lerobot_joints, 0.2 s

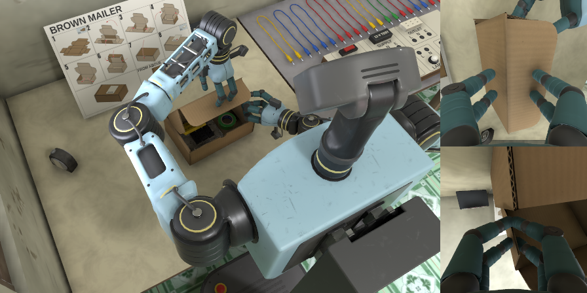R joints -3 50 -46 122 -48 -30 0, 466 -115 116, 89 39 -22, -37 92 11, 0, tips 18 -7 128, 19 3 127, -19 6 129, -19 -7 129. L joints 78 8 -75 78 78 -101 72, 475 -23 204, -4 0 -100, -100 -7 4, 51, tips 18 34 131, 19 -34 131, -19 -34 131, -19 34 131. Torso joints 758. Base. Camera -136 338 1098, 43 -27 -86, -48 -88 3
{"right_j1.pos": -2.7, "right_j2.pos": 49.7, "right_j3.pos": -45.9, "right_j4.pos": 122.5, "right_j5.pos": -48.5, "right_j6.pos": -30.3, "right_j7.pos": 0.4, "right_grip.pos": 0, "right_thumb_x.pos": 18.1, "right_thumb_y.pos": -6.7, "right_thumb_z.pos": 128.4, "right_index_x.pos": 18.6, "right_index_y.pos": 3.1, "right_index_z.pos": 127.0, "right_middle_x.pos": -18.6, "right_middle_y.pos": 6.3, "right_middle_z.pos": 129.1, "right_ring_x.pos": -18.6, "right_ring_y.pos": -6.9, "right_ring_z.pos": 128.6, "left_j1.pos": 78.0, "left_j2.pos": 7.6, "left_j3.pos": -74.7, "left_j4.pos": 77.8, "left_j5.pos": 77.5, "left_j6.pos": -101.3, "left_j7.pos": 72.0, "left_grip.pos": 46, "left_thumb_x.pos": 18.3, "left_thumb_y.pos": 34.0, "left_thumb_z.pos": 130.7, "left_index_x.pos": 18.6, "left_index_y.pos": -33.6, "left_index_z.pos": 130.7, "left_middle_x.pos": -18.6, "left_middle_y.pos": -33.6, "left_middle_z.pos": 131.0, "left_ring_x.pos": -18.6, "left_ring_y.pos": 33.6, "left_ring_z.pos": 130.7, "t1.pos": 758.2, "forward.pos": 0.0, "left.pos": 0.0, "turn_left.pos": 0.0}

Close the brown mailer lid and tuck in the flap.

{"right_j1.pos": -2.6, "right_j2.pos": 49.7, "right_j3.pos": -45.9, "right_j4.pos": 122.5, "right_j5.pos": -48.4, "right_j6.pos": -30.2, "right_j7.pos": 0.4, "right_grip.pos": 0, "right_thumb_x.pos": 18.1, "right_thumb_y.pos": 11.3, "right_thumb_z.pos": 118.4, "right_index_x.pos": 18.6, "right_index_y.pos": -20.7, "right_index_z.pos": 110.1, "right_middle_x.pos": -18.6, "right_middle_y.pos": -22.6, "right_middle_z.pos": 109.1, "right_ring_x.pos": -18.6, "right_ring_y.pos": 20.9, "right_ring_z.pos": 109.7, "left_j1.pos": 76.9, "left_j2.pos": 6.7, "left_j3.pos": -75.2, "left_j4.pos": 74.9, "left_j5.pos": 77.7, "left_j6.pos": -100.6, "left_j7.pos": 70.1, "left_grip.pos": 47, "left_thumb_x.pos": 19.3, "left_thumb_y.pos": 34.7, "left_thumb_z.pos": 131.7, "left_index_x.pos": 18.6, "left_index_y.pos": -34.0, "left_index_z.pos": 130.7, "left_middle_x.pos": -18.6, "left_middle_y.pos": -33.9, "left_middle_z.pos": 131.0, "left_ring_x.pos": -18.6, "left_ring_y.pos": 34.4, "left_ring_z.pos": 131.8, "t1.pos": 758.2, "forward.pos": 0.0, "left.pos": 0.0, "turn_left.pos": 0.0}
